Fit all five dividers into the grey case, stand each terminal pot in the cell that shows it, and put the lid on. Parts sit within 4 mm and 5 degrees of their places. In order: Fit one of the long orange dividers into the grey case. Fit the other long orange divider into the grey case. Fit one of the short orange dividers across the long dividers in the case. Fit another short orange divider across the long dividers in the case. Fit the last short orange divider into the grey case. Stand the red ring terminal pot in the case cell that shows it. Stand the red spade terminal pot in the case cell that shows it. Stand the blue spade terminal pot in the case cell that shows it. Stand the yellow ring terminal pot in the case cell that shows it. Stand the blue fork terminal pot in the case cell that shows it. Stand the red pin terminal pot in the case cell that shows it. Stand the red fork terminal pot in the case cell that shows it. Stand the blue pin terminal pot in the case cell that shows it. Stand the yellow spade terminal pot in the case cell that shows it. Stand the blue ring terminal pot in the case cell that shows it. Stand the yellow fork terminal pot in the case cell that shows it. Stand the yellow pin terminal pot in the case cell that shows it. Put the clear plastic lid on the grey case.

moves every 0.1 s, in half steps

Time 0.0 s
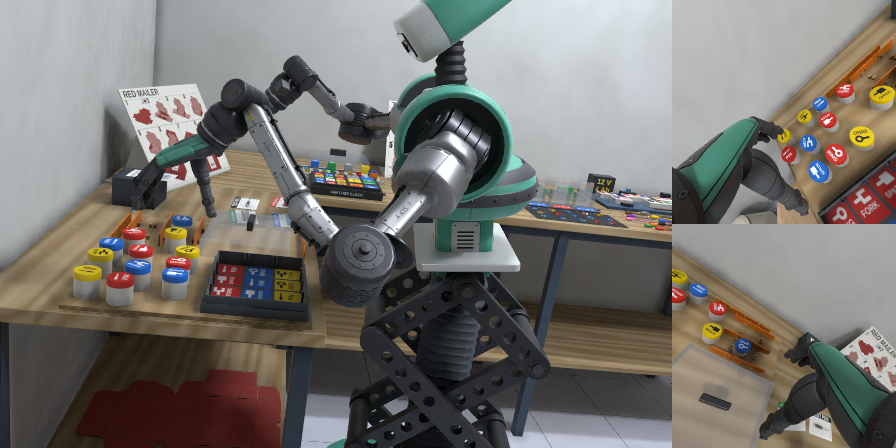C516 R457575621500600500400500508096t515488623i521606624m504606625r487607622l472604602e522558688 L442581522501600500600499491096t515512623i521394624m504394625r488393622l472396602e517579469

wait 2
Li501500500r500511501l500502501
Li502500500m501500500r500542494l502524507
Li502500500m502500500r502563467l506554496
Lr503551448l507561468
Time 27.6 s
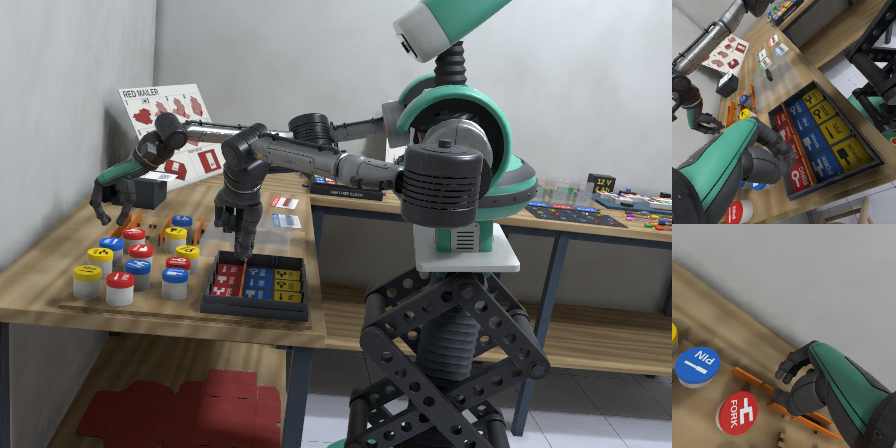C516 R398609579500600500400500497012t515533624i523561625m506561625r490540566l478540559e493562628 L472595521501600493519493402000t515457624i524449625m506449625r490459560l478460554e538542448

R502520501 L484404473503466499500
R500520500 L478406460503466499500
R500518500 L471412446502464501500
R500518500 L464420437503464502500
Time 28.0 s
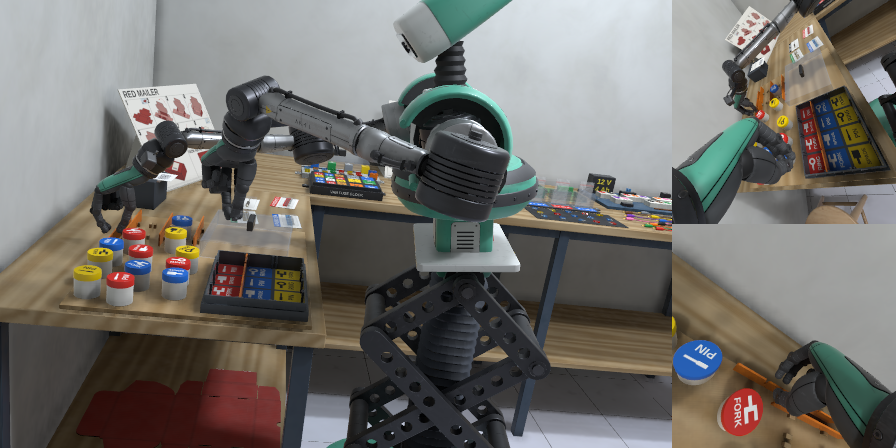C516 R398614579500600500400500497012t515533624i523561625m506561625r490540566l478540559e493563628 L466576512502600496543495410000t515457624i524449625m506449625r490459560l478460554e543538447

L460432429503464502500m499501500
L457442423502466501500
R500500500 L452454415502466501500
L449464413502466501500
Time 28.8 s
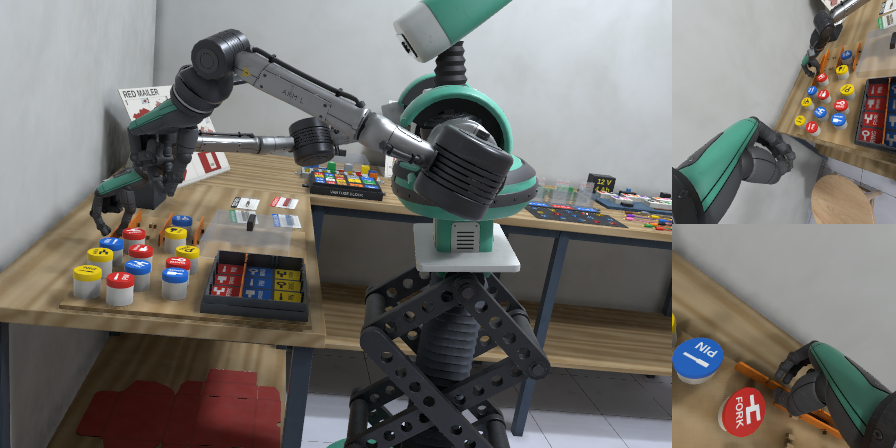C516 R398615579500600500400500497012t515533624i523561625m506561625r490540566l478540559e494564627 L446562477501600500581500442000t515457624i524449625m506449625r490459560l478460554e543537447

L469510445499478502500
L479514465499484502500
L491510485
L498504496
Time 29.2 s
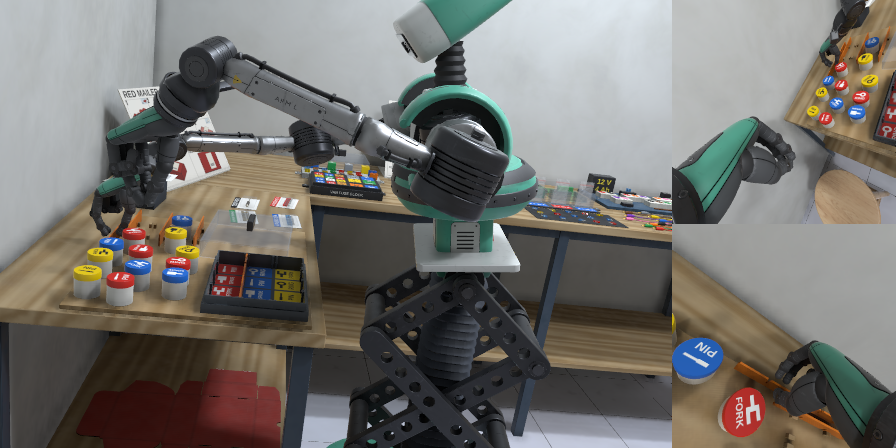C516 R398615579500600500400500497012t515533624i523561625m506561625r490540566l478540559e494564627 L442564470500600500586500450000t515458624i524449625m507449625r490459560l478460554e542537447

hold
hold
hold
Rt500501500i500498500m500498500 Lm499501499
Rt500504500i500495500m500496500 Lt501497499
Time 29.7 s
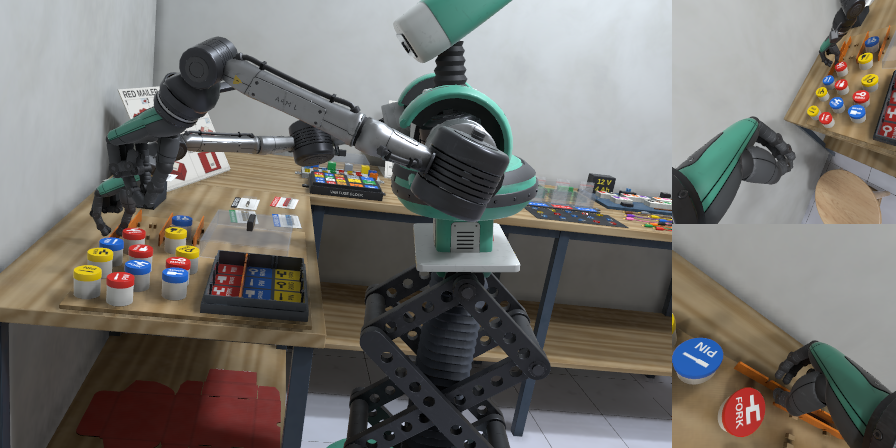C516 R398615579500600500400500497011t515534624i523560625m506560625r490540566l478540559e494564627 L442564470500600500586500449000t515457624i524449625m506449625r490459560l478460554e542537447

Rm500495500
Ri500495500m500495500
Rt500503500i500495500m500495500
Rt500503500i500495500m500495500
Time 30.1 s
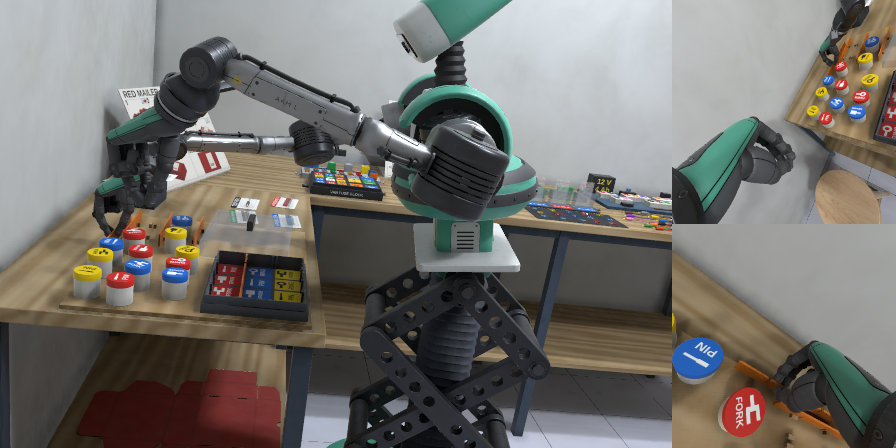C516 R398615579500600500400500497001t515537624i523554626m506554625r490540566l478540559e494564627 L442564470500600500586500449000t515457624i524449625m506449625r490459560l478460554e542537447

Rt500501501i500496500m500498500
Rt501504499i500498499m500499499 Lm501502499
Rt501510496i499497498m500497497r500500497l501500498
Rt502515494i498495497m500495496
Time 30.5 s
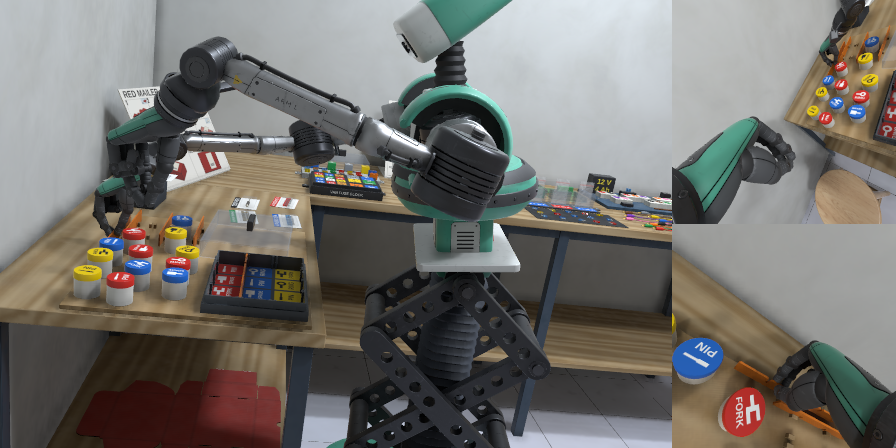C516 R398615579500600500400500497000t515539624i524553625m506553625r490540565l479540558e494564627 L442564470500600500586500449000t516458624i524449625m507449625r490459560l478460554e542537447

R500498500t501513495m499494497r500500497l501500497
R502482501i499493497m499493497r500500497
R502460501l501500498
R500440500r500500497l500500498
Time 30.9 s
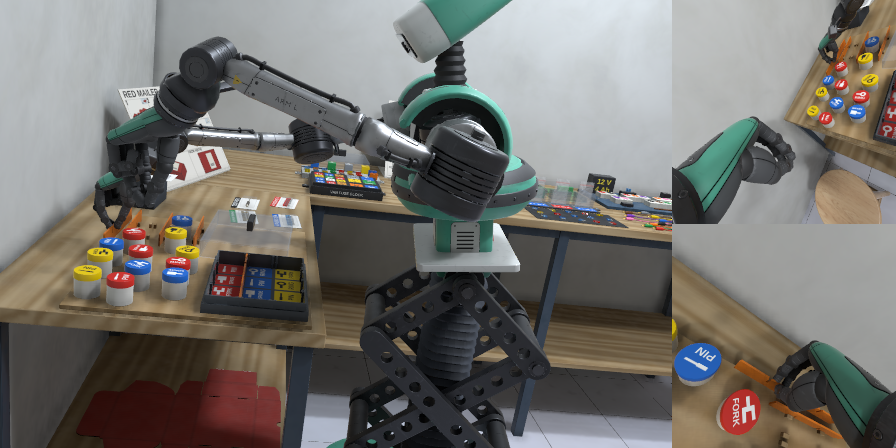C516 R398610579500600500400500497000t515539624i524552625m506553625r490540561l479540555e493563628 L442564470500600500586500449000t516458624i524449625m507449625r490459560l478460554e542537447

R500432500l500500498
R514442493t502512496i498494498r500501497l500500498
R531460484
R558474468r500501498l500501498e503510528
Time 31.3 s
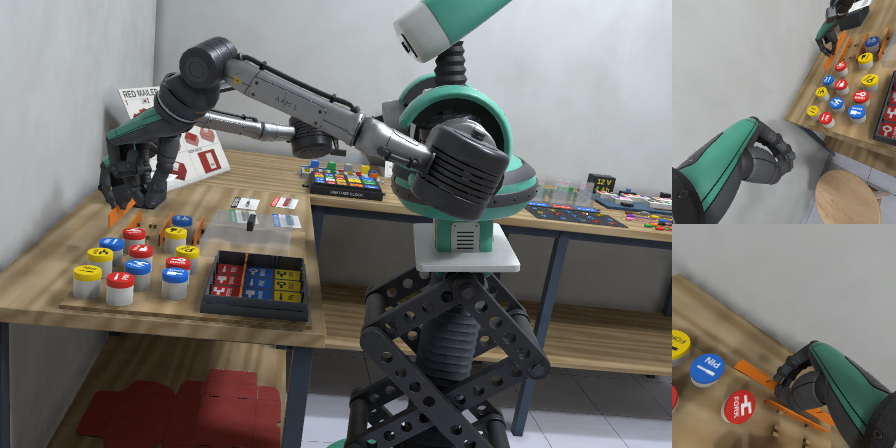C516 R402599577499600500400499497000t515539624i524552625m506553625r490541558l479540553e493560631 L442564470500600500586500449000t516458624i524449625m507449625r490459560l478460554e542537447

R583484456e507518530
R598492447r500501498e508524524
R601494443
R599496445l500501499
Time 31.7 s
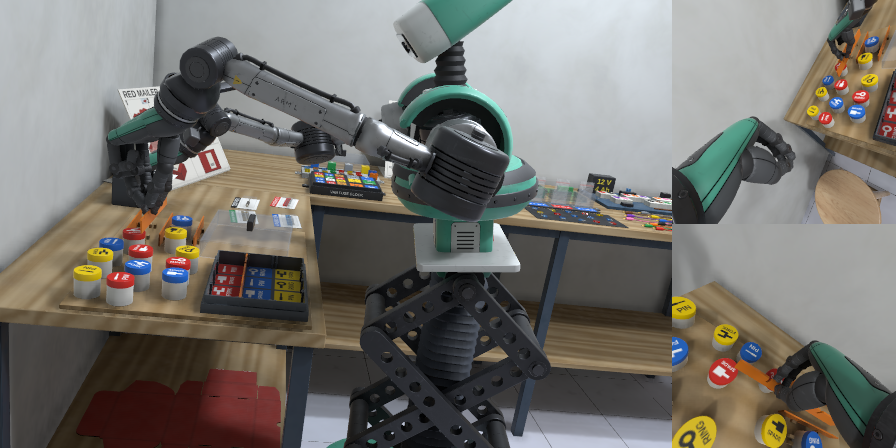C516 R422597566499600500400499497000t515539624i524552625m506553625r490542557l478541552e494565636 L442564470500600500586500449000t516458624i524449625m507449625r490459560l478460554e542537447

R601498443r499501499
R602500444
R601500443e505516482
R601502443e503512476
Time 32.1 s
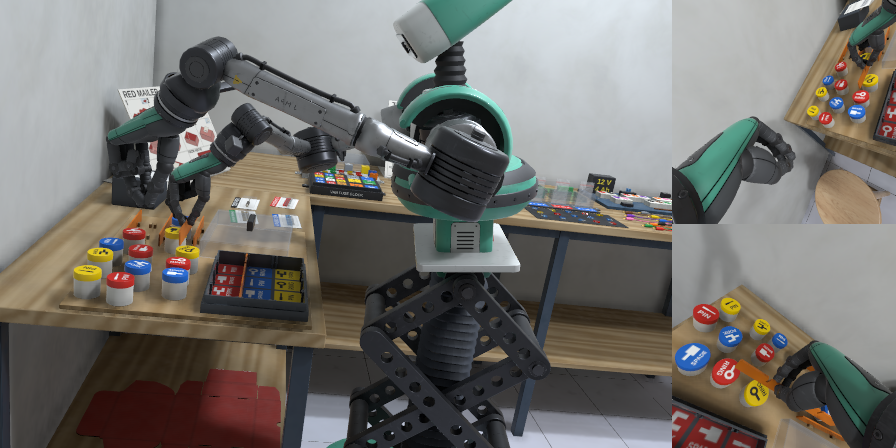C516 R443597555499600500400499497000t515539624i524552625m506553625r490542556l478542551e496570635 L442564470500600500586500449000t516458624i524449625m507449625r490459560l478460554e542537447

R601502443
R601502443501498498500
R601504443e503504462
R601506443e493478462
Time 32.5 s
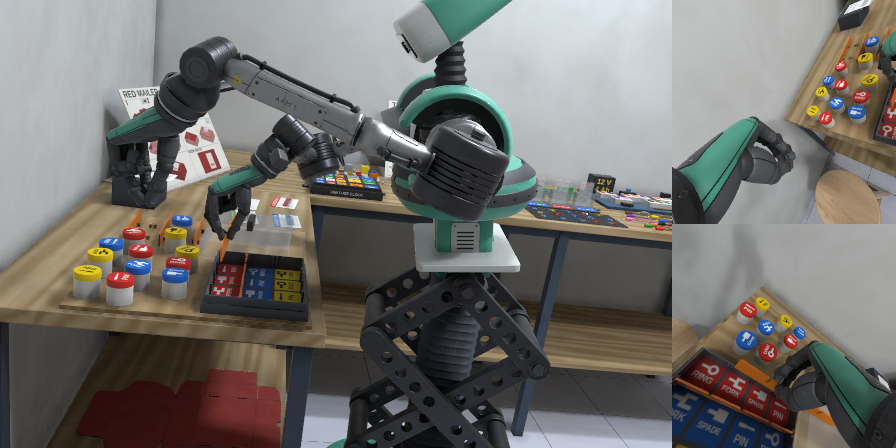C516 R464597543499600500400499496000t515539624i524552625m506553625r490542556l478542551e497572628 L442564470500600500586500449000t516458624i524449625m507449625r490459560l478460554e542537447

R599506445e484458461
R595510449e484450459
R584514454e487450458
R559512467e493460467
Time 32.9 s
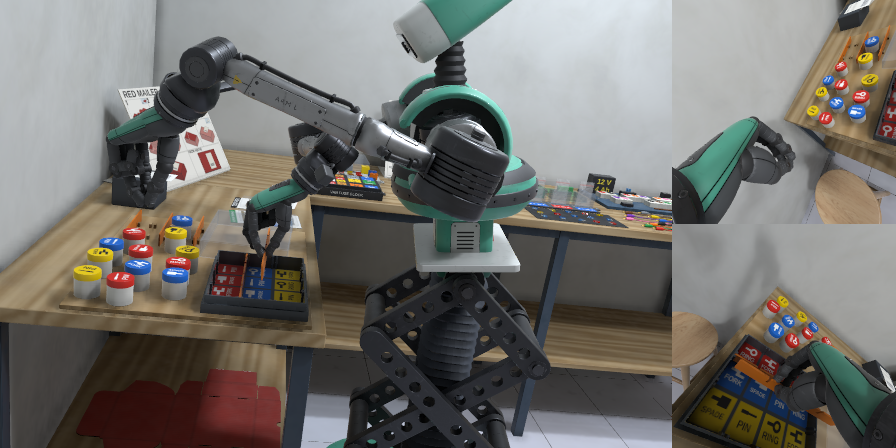C516 R482600533499600500400499496000t515539624i524552625m506553625r490542556l478542551e494563619 L442564470500600500586500449000t516458624i524449625m507449625r490459560l478460554e542537447

R536512481e497478479
R517510492e499492490
R508506495
R502502497
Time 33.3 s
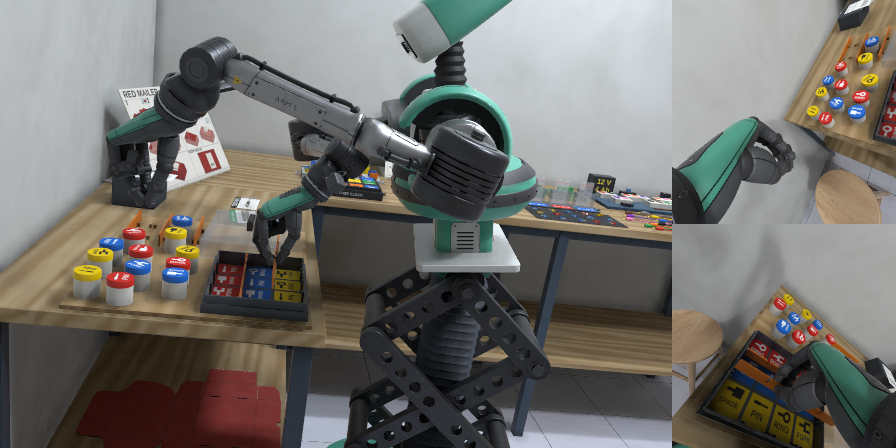C516 R486602531500600500400500496000t515539624i524552625m506553625r490542556l478542551e494560616 L442564470500600500586500449000t516458624i524449625m507449625r490459560l478460554e542537447

hold
hold
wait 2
R502500501499498502500
R503502502498498506500
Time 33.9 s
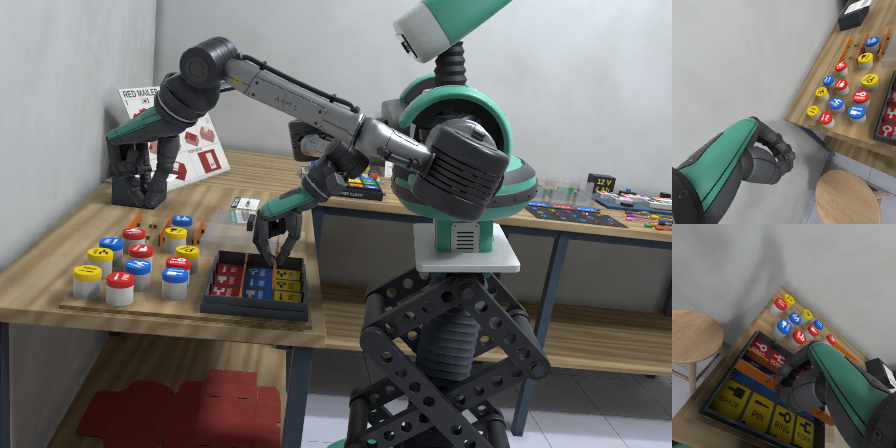C516 R486602531499600500400499496000t515539624i524552625m506553625r490542556l478542551e494560616 L442564470500600500586500449000t516458624i524449625m507449625r490459560l478460554e542537447

R505506503499496509500
R502508504499496509500
R501510503498498506500
R502512501
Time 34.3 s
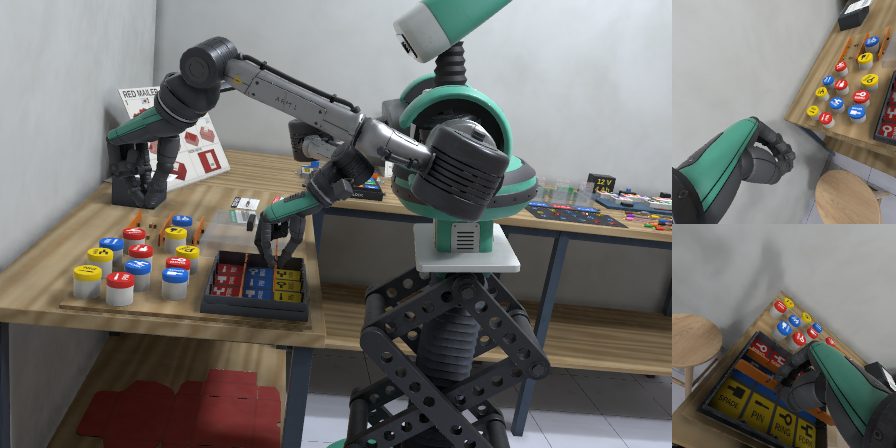C516 R486604531494600499400494494000t515539624i524552625m506553625r490542556l478542551e494560617 L442564470500600500586500449000t516458624i524449625m507449625r490459560l478460554e542537447

R502510501
R500506500t501513495r500501500
R500502500
hold
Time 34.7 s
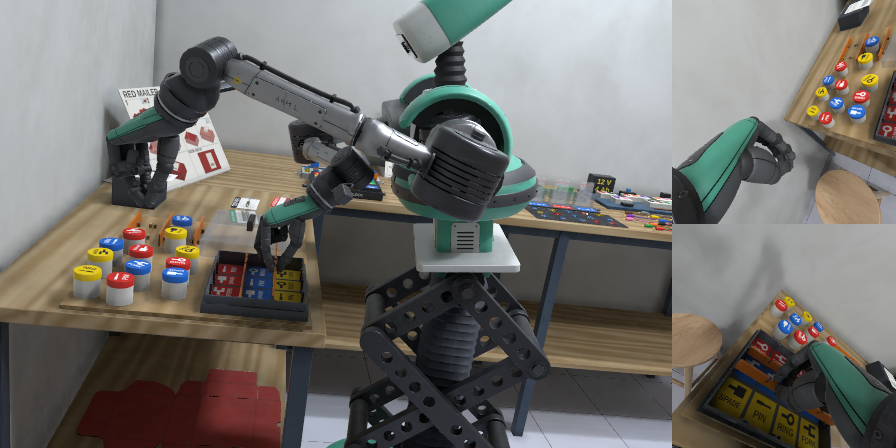C516 R486605531494600499400494494000t515539624i524552625m506553625r490543556l478542551e494561617 L442564470500600500586500449000t516458624i524449625m507449625r490459560l478460554e542537447

hold
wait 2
R500500500501500503500
R502504501501500506500
R502506501
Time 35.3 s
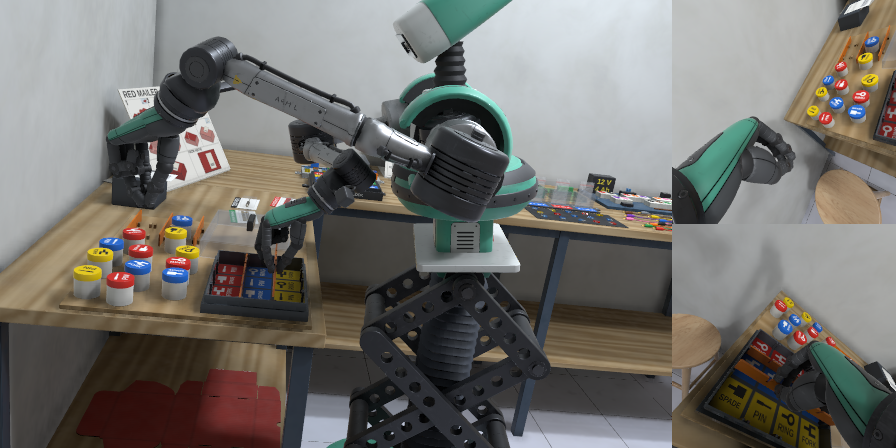C516 R486606531491600499401491494000t515539624i524552625m506553625r490543556l478542551e494561616 L442564470500600500586500449000t516458624i524449625m507449625r490459560l478460554e542537447

R501506503499500502500e503512502
R499506502e506520506
R499504502497500501500e507522504
R502504501e505516503
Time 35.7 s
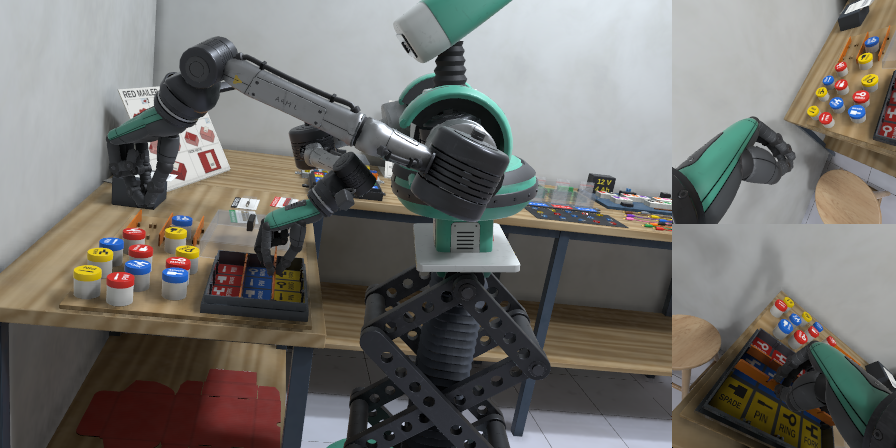C516 R486607532491600498401491494000t515539624i524553625m506553625r490543556l478542551e495564617 L442564470500600500586500449000t516458624i524449625m507449625r490459560l478460554e542537447

R501504503
R501506503
R500506500503500499500
R500508500504500500500
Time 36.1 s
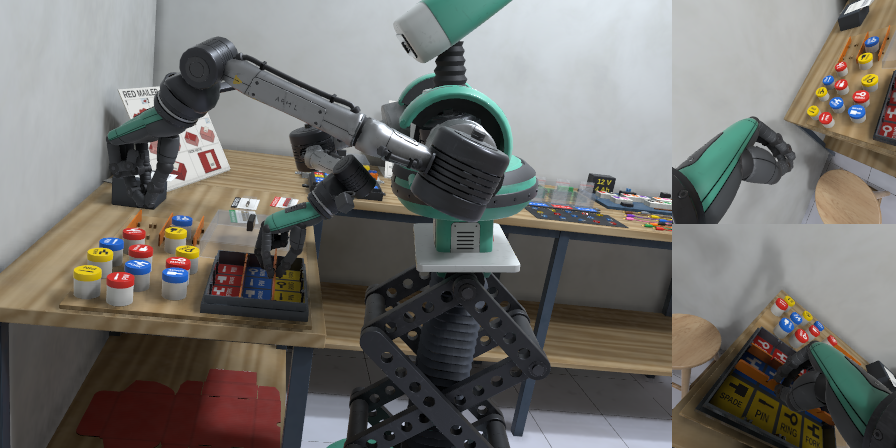C516 R486608532491600499401491494000t515539624i524553625m506553625r490543556l478542551e495565617 L442564470500600500586500449000t516458624i524449625m507449625r490459560l478460554e542537447

R500506500504500500500
R500504500i498493497m500494497
R500502500
hold
hold
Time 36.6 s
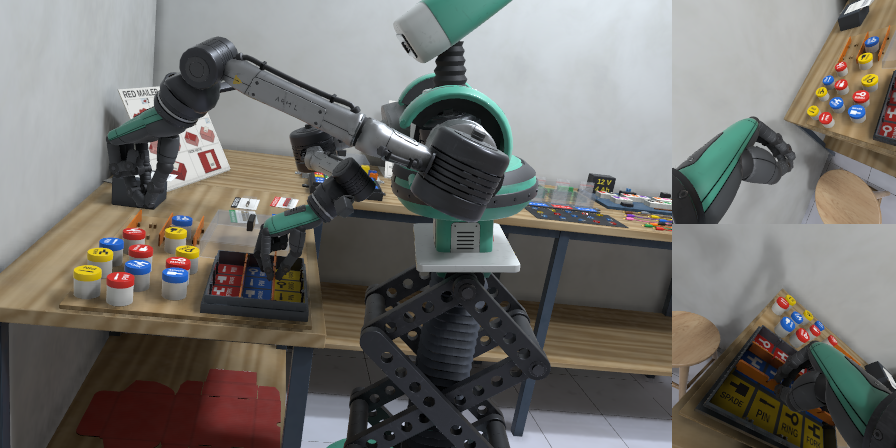C516 R486609532491600500401491494000t515539624i523552625m506553625r490543556l478542551e495565616 L442564470500600500586500449000t516458624i524449625m507449625r490459560l478460554e542537447

hold
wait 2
R500502500496500500500
R500506500
R500508500496500500500
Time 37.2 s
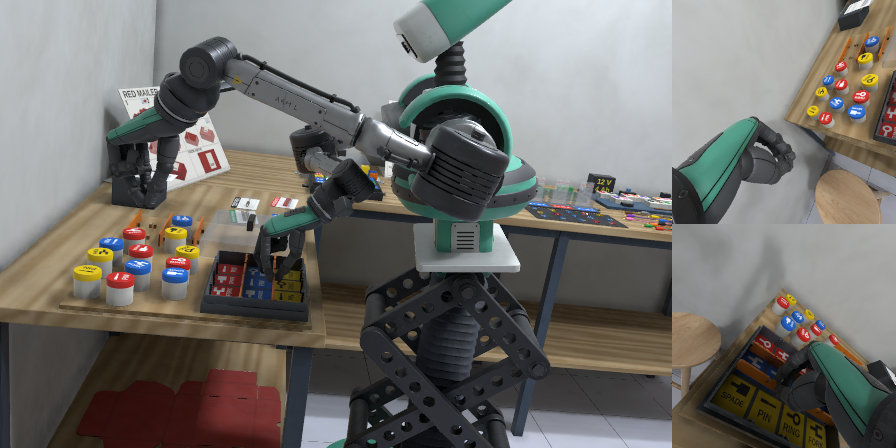C516 R486610531491600498401491494000t515539624i523552625m506553625r490543556l478542551e495566617 L442564470500600500586500449000t516458624i524449625m507449625r490459560l478460554e542537447

R500510500
R501512498
R501512498
R502512501
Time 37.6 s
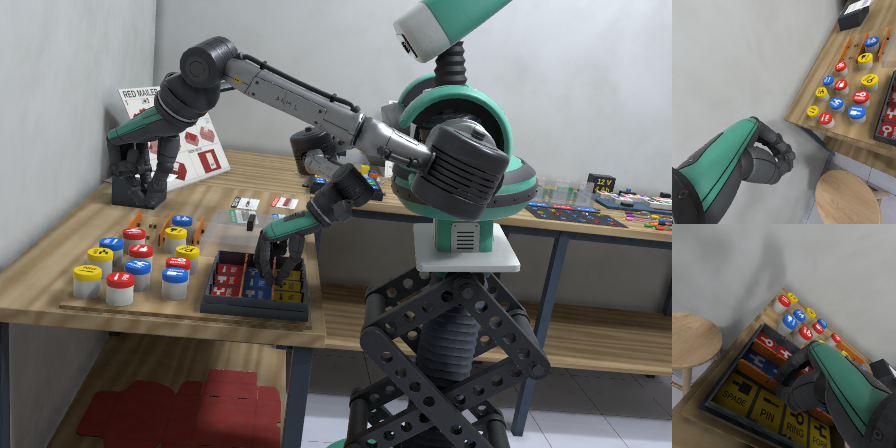C516 R486612531491600497401491494000t515539624i523552625m506553625r490543556l478542551e496567618 L442564471500600500586500449000t516458624i524449625m507449625r490459560l478460554e542537447

R502512501
R500508500
R500504500
hold
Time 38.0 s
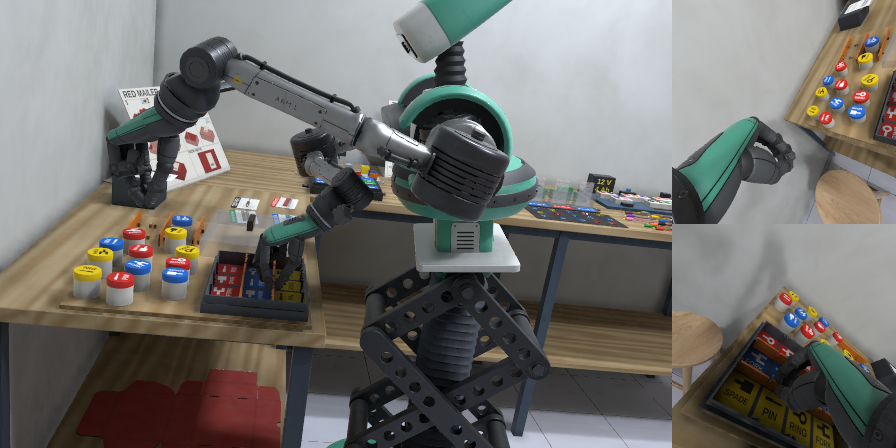C516 R486614531491600498401491494000t515539624i523552625m506553625r490543556l478542551e496568618 L442564470500600500586500449000t516458624i524449625m507449625r490459560l478460554e542537447

hold
R499500502
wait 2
Rt502511496i499494498
Rt501505498i500497499m500497499
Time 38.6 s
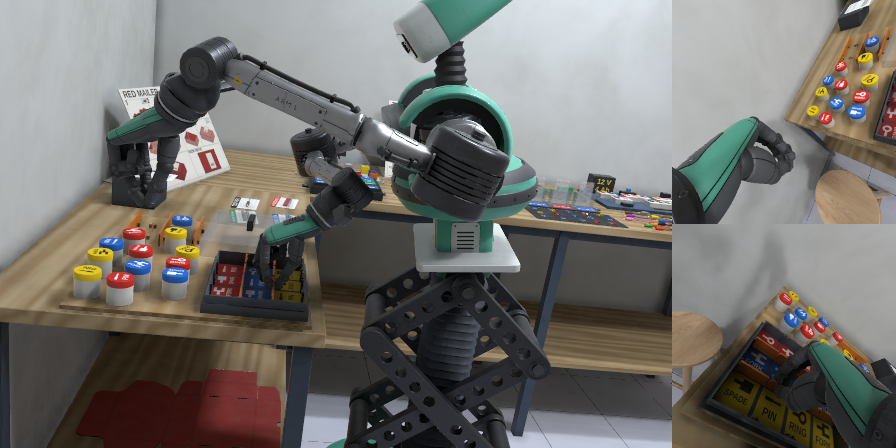C516 R486614532491600498401491494000t515539624i523553625m506553625r490543556l478542551e496568618 L442564470500600500586500449000t516458624i524449625m507449625r490459560l478460554e542537447

Rt500499500i499500500m500501500
Ri500501500
Rt500499500i500502500m500502500
Rt500498500i500503500m500502500
Rt500496500i500504500m500504500
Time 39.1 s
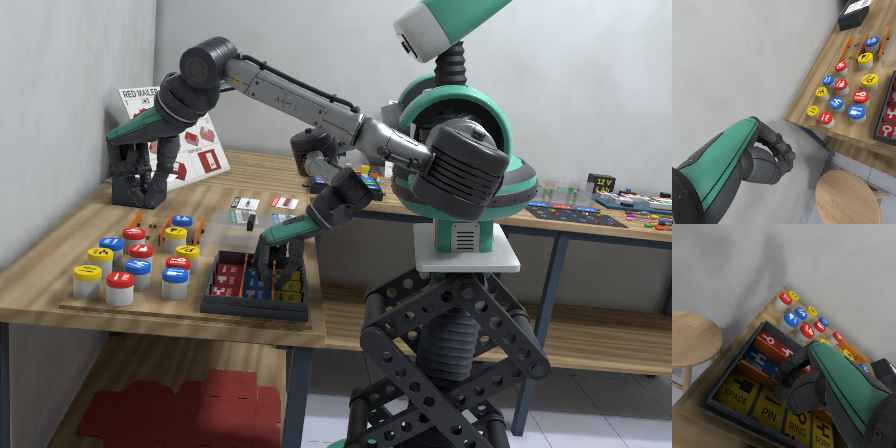C516 R486614532491600498401491494004t515536624i523555625m507555625r490543556l478542551e496568618 L442564470500600500586500449000t516458624i524449625m507449625r490459560l478460554e542537447

Rt500494500i500507500m500507500r500498503l501498502
Rt500496500r500499503l501497503
Rr500498507l501498505
Ri500502500r500500504
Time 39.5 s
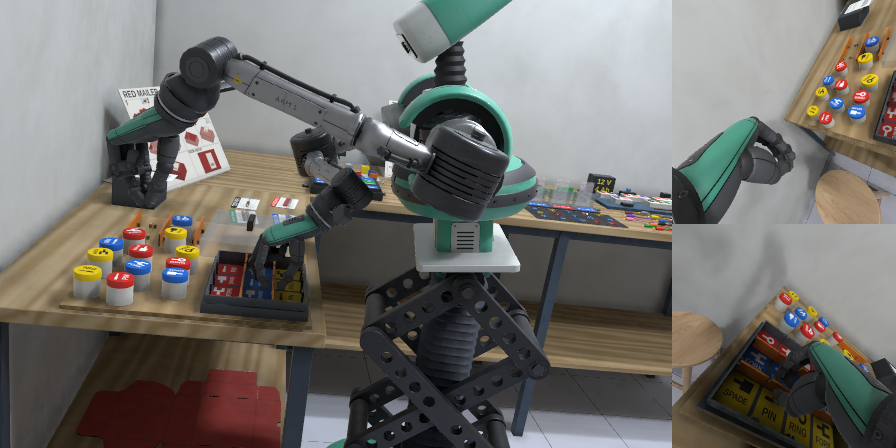C516 R486614532491600498401491494015t515532624i523561625m507562625r490541561l479539555e496568618 L442564470500600500586500449000t516458624i524449625m507449625r490459560l478460554e542537447

R500486500r500500503l500500503e503504499
R500468500r500500502e501502498
R497458505r500500502l500500502
R488460511r500500502
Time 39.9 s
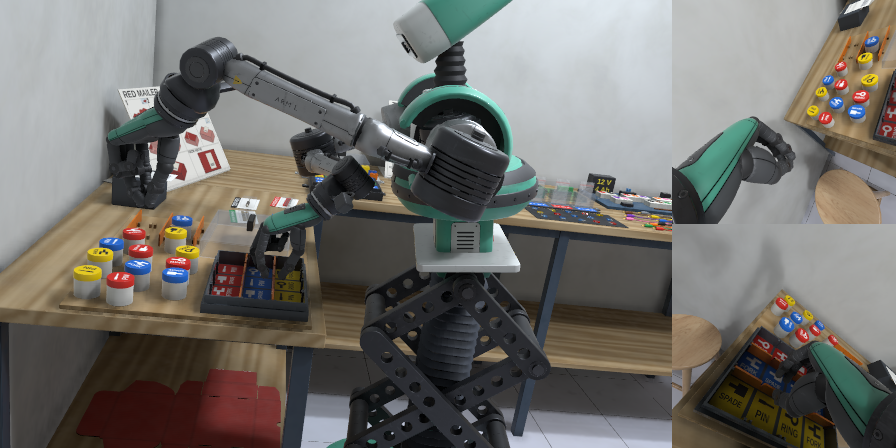C516 R486608532491600497401491494015t515532624i523562625m507562625r490541564l478539558e496568618 L442564470500600500586500449000t516458624i524449625m507449625r490459560l478460554e542537447

R464468529r500500502l501500502
R440478549501500498500
R422486566r500499501
R416490572499500497500e494482579
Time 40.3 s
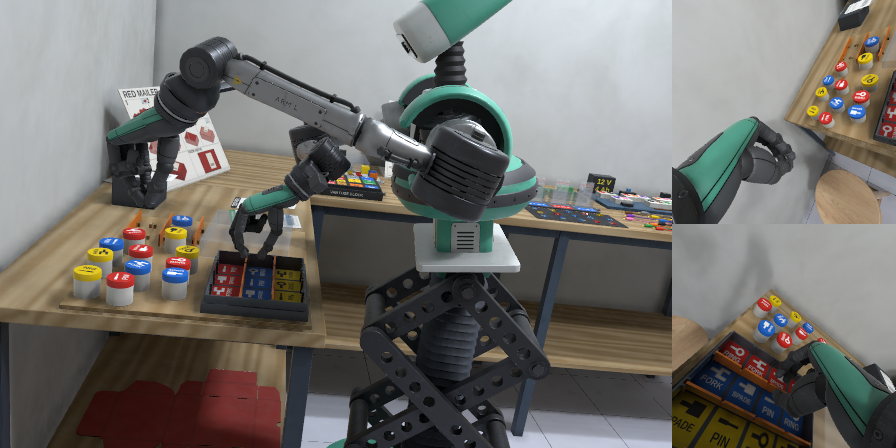C516 R473603543492600498401492494015t515532624i523562625m507562625r490541566l479539559e494565629 L442564470500600500586500449000t516458624i524449625m507449625r490459560l478460554e542537447

R413492573499500497500e498480577
R410494573501500498500
R412496574502500497500
R412496574
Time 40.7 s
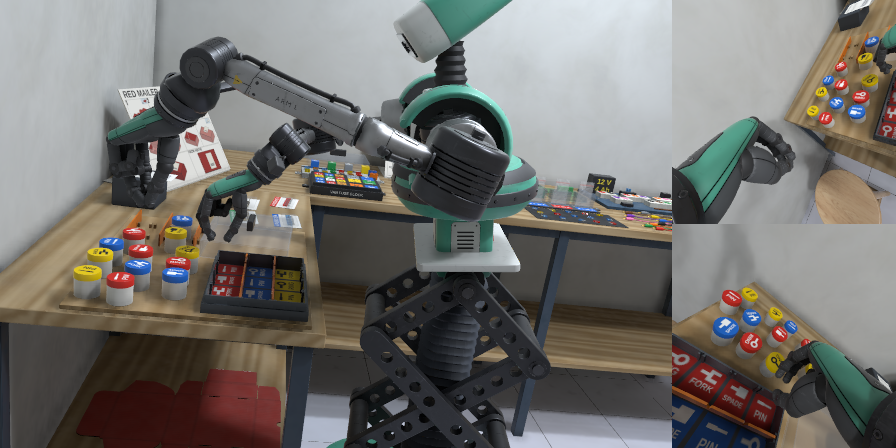C516 R454603558495600499400495494015t515532624i523562625m507562625r490540566l479539559e494562644 L442564470500600500586500449000t516458624i524449625m507449625r490459560l478460554e542537447

R412498574
R413500573501500498500
R413500573
R413500573499502497500
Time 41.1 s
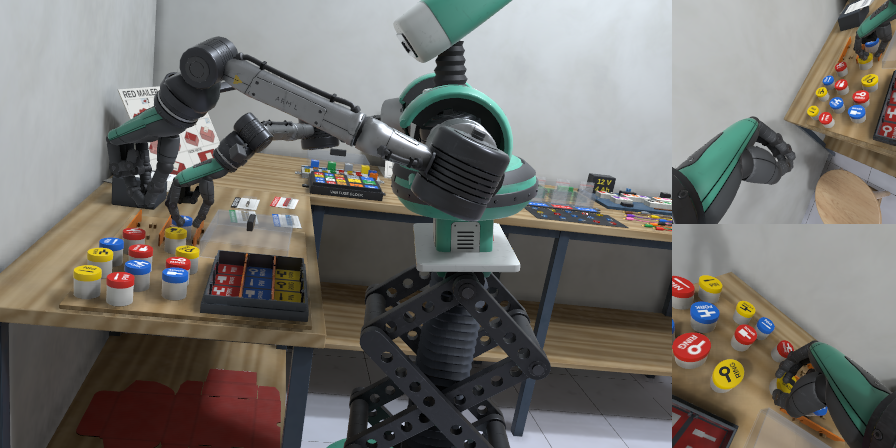C516 R436603574496600499400496494015t515532624i523562625m507562625r490540566l479539559e497561654 L442564470500600500586500449000t516458624i524449625m507449625r490459560l478460554e542537447

R412502574
R412502574501500498500
R413502573501500498500
R413504573
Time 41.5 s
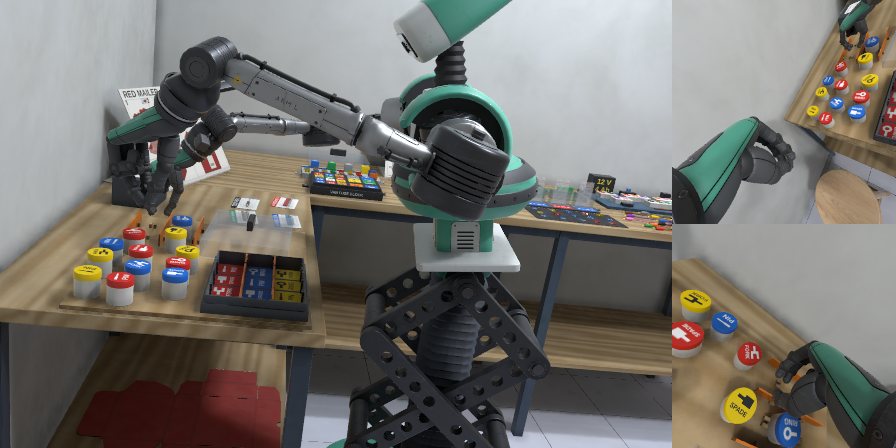C516 R417603589499600500400499494015t515532624i523562625m507562625r490540566l479539559e498559657 L442564470500600500586500449000t516458624i524449625m507449625r490459560l478460554e542537447

R418508569500500500500e493488496
R426510564501500498500
R444510547
R466510528
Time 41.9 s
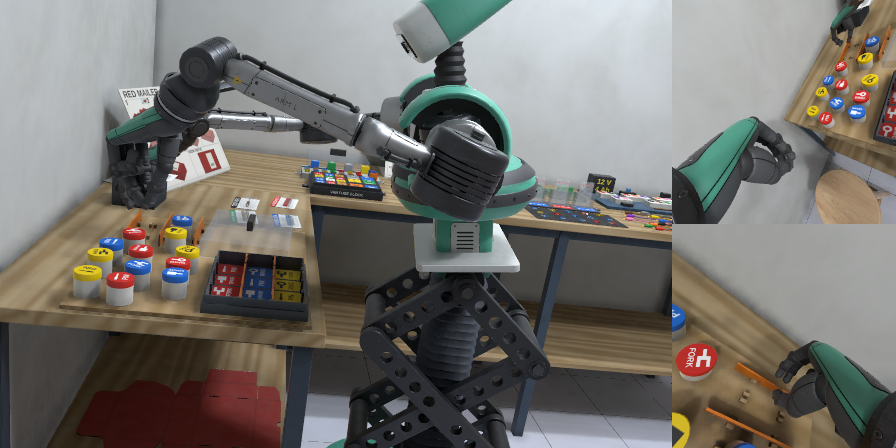C516 R403606601500600500400500494015t515532624i523562625m507562625r490540566l479539559e496557655 L442564470500600500586500449000t516458624i524449625m507449625r490459560l478460554e542537447

R483508515
R491504506
R496502502
hold
hold
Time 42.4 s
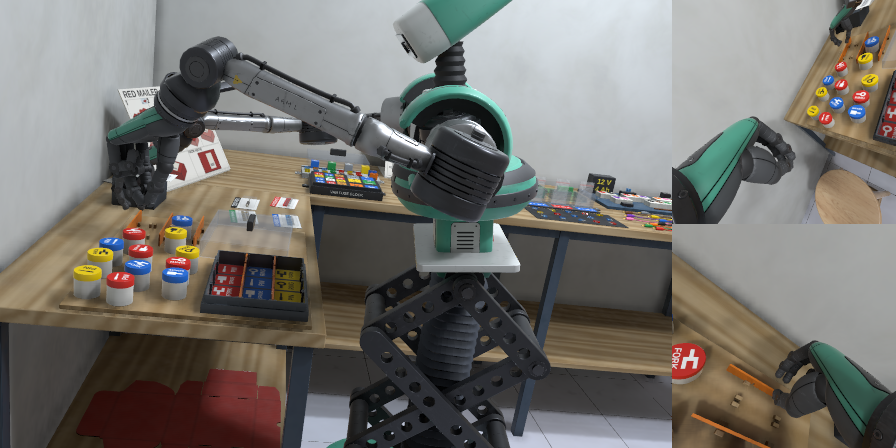C516 R401607602500600500400500494015t515532624i523562625m507562625r490540566l479539559e496558654 L442564470500600500586500449000t516458624i524449625m507449625r490459560l478460554e542537447

hold
hold
R500510500
R500522500
R502530501
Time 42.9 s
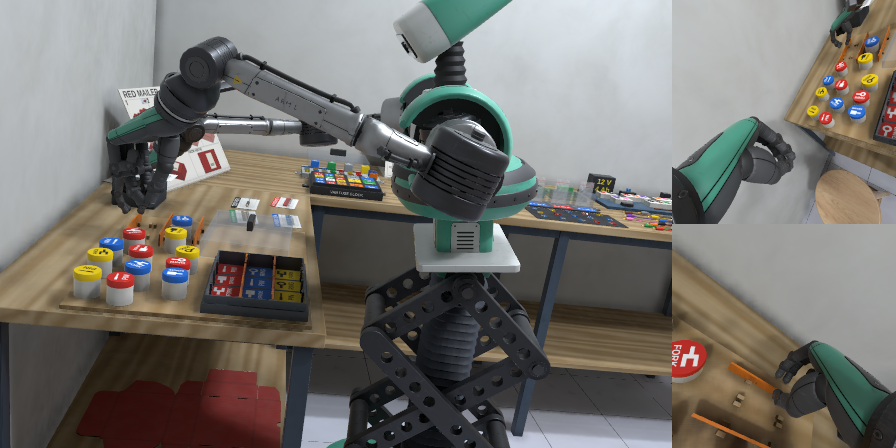C516 R401610602500600500400500494015t515532624i523562625m507562625r490540566l479539559e496559653 L442564470500600500586500449000t516458624i524449625m507449625r490459560l478460554e542537447

R502532501
R502530501
R501522498
R500510500
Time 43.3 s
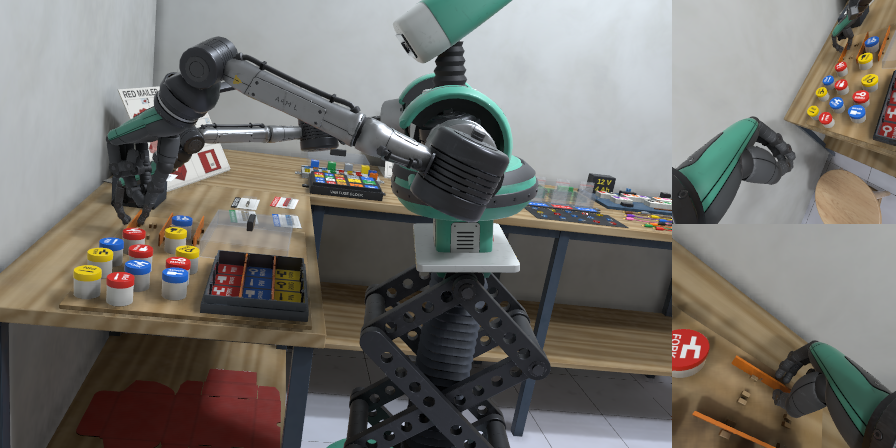C516 R402615602500600500400500494015t515532624i523562625m507562625r490540566l479539559e496561653 L442564470500600500586500449000t516458624i524449625m507449625r490459560l478460554e542537447

R500502500
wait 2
Rt500503500i500496500m500496500
hold
Ri500495500m500496500
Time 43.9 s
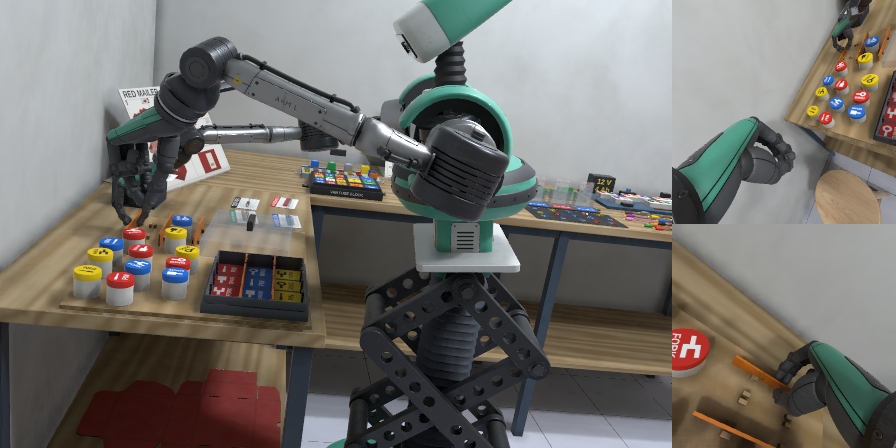C516 R402615602500600500400500494011t515534624i523560625m507559625r490540566l479539559e496562652 L442564470500600500586500449000t516458624i524449625m507449625r490459560l478460554e542537447

Rt500503500i500495500m500495500
Ri500495500
Rt500503501i500495500m500495500
Rt500503501i500495500m500495500
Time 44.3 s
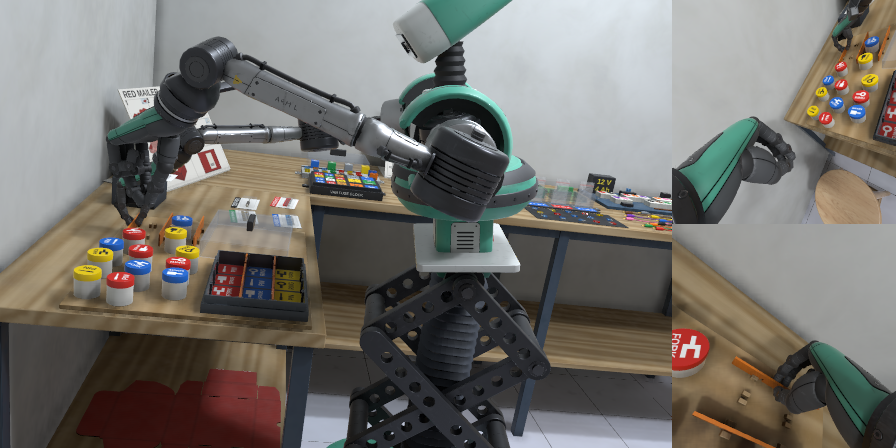C516 R402615602500600500400500494003t515536624i524554626m507554625r490540566l479539559e496561653 L442564470500600500586500449000t516458624i524449625m507449625r490459560l478460554e542537447

Rt500504500
Rt500503499i500498499m499499499
Rt501509497i499496498m499497498r500500498l500501498
Rt501514494i498494497m499494496r500500497l500500497
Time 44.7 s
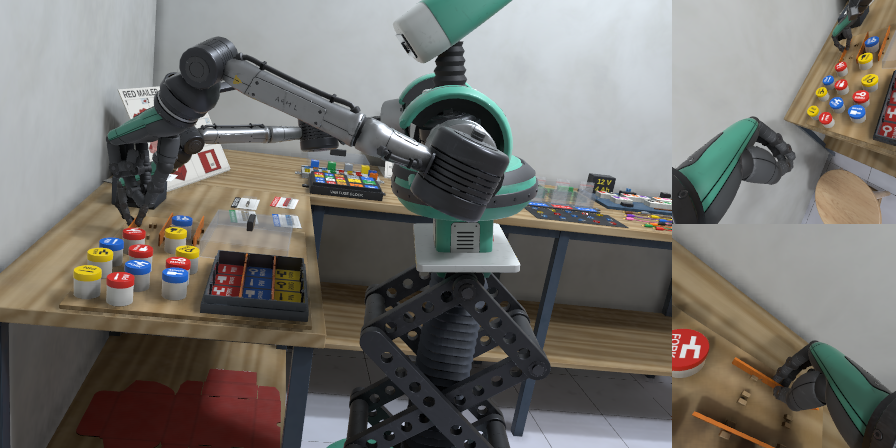C516 R402615602500600500400500494000t515537625i524552626m506553625r490540565l479539559e496561653 L442564470500600500586500449000t516458624i524449625m507449625r490459560l478460554e542537447

Rr500500497l501500497
R500490500t501514495i498492497m499492496r500500497l501501497
R500470500r500500497l501501498
R507450497500494500500l500500498
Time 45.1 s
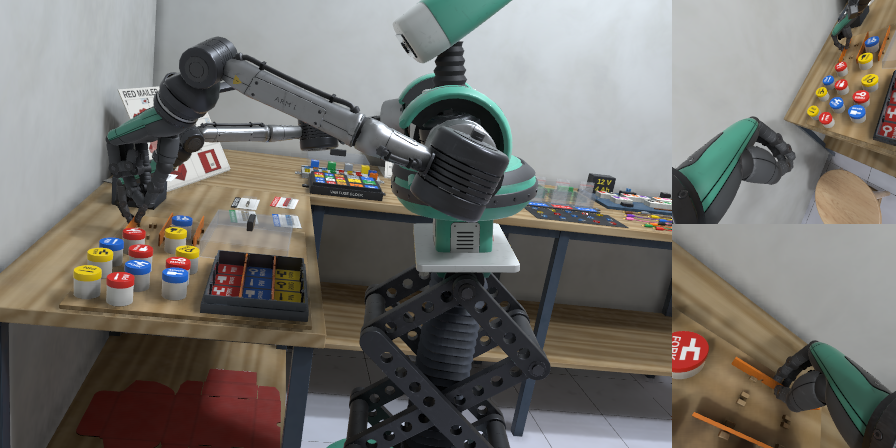C516 R401613602500600500400500494000t515538624i524551625m506552625r490540561l479540555e496561653 L442564470500600500586500449000t516458624i524449625m507449625r490459560l478460554e542537447

R518436490500482500500t502514495m500493497r500500497l500500498e501472524
R535438479500470500500
R551446469500464500500r500501497l500501498
R564462460500460500500
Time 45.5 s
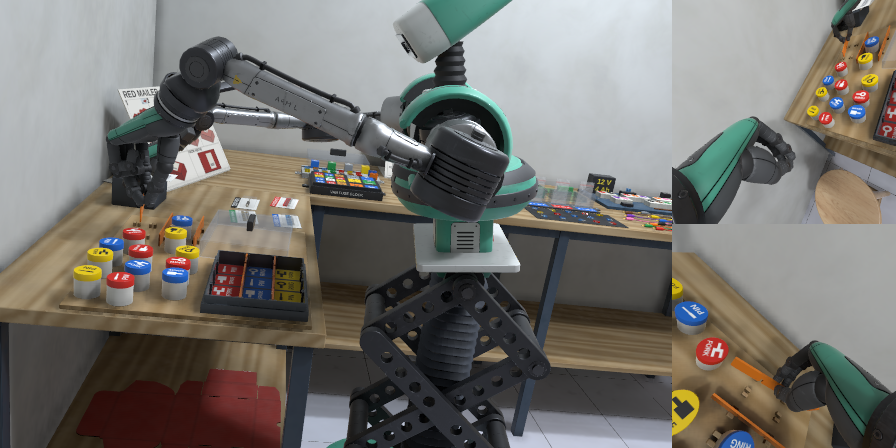C516 R408601598499600500403499476000t515538624i524551625m506552625r490540558l479540553e498556659 L442564470500600500586500449000t516458624i524449625m507449625r490459560l478460554e542537447

R568470458500460500500
R570478454499460497500r500501499l500501499
R571482455499460497500
R572486454499460497500e509500515
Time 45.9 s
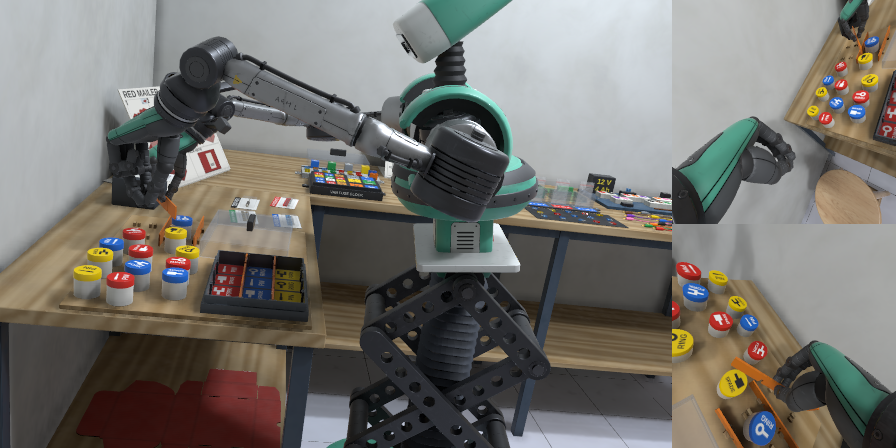C516 R422596589499600500414500449000t515538624i524551625m506552625r490542557l478541552e500557664 L442564470500600500586500449000t516458624i524449625m507449625r490459560l478460554e542537447

R572490454500460500500r499501499e507496514
R572492454500460500500
R572494454499462497500
R572496454499462497500
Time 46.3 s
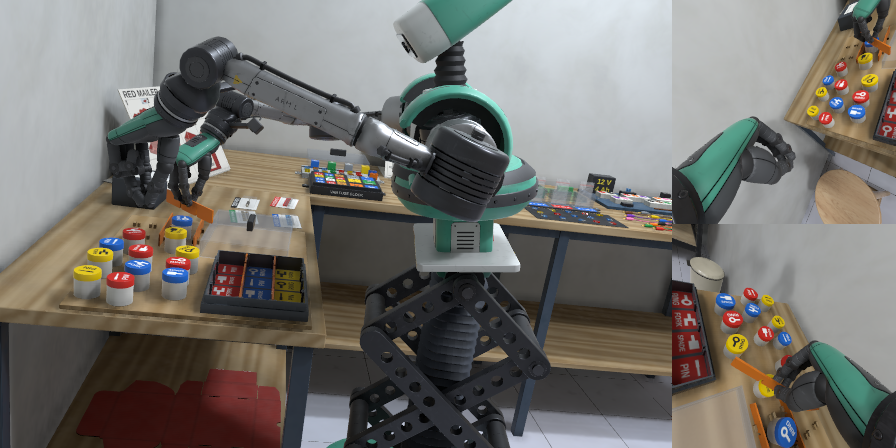C516 R438594580500600500432500427000t515538624i524551625m506552625r490542556l478542551e502556667 L442564470500600500586500449000t516458624i524449625m507449625r490459560l478460554e542537447

R571498453500460500500
R572500454500460500500
R572502454498460499500
R572504454498462499500
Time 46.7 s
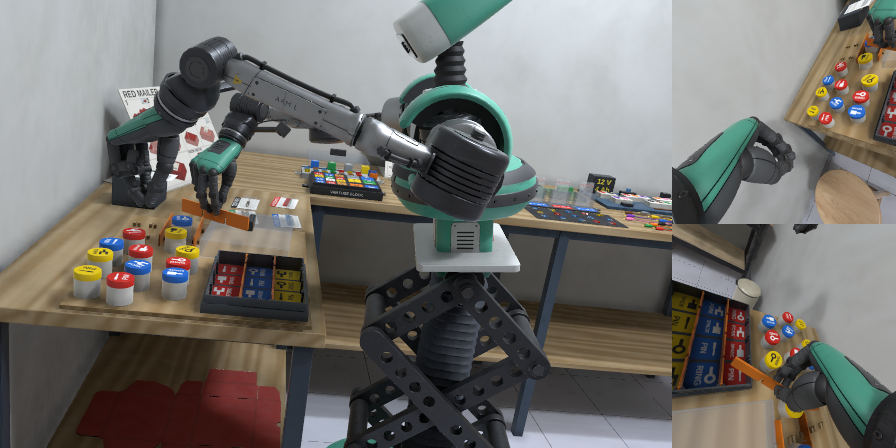C516 R453594570499600500455500411000t515538624i524551625m506552625r489542556l478542551e502559666 L442564470500600500586500449000t516458624i524449625m507449625r490459560l478460554e542537447

R572506454501462498500e494504484
R571510455501460498500e491504480
R570514454500460500500e491508477
R566520457500462500500
